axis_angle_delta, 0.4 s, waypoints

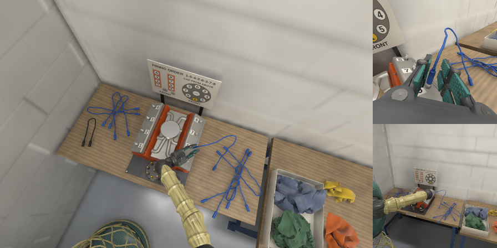R 938 98 219, 94 -15 -29, -27 -88 -39, 24. Base. Camera 638 -45 1303, 32 25 -91, 71 -70 6

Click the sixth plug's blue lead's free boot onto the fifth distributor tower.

position: -5.5 -4.9 1.2; rotation: -0.65 0.44 0.62 10.7
base: 0.0 0.0 0.0
